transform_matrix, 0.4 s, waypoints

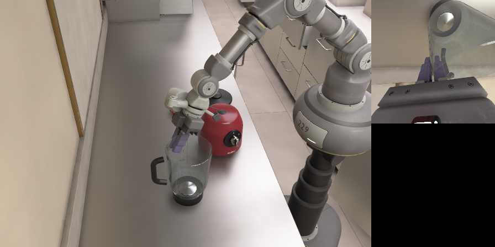R 677 -77 166, 45 4 -89, 3 100 6, 11. Camera 1054 626 918, -39 -67 -64, -87 50 1
matrix: -0.891 0.025 0.453 0.677 0.047 0.998 0.038 -0.077 -0.452 0.055 -0.891 0.166; gripper: 0.011

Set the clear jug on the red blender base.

matrix: -0.892 0.025 0.452 0.675 0.052 0.997 0.048 -0.077 -0.450 0.067 -0.891 0.190; gripper: 0.000
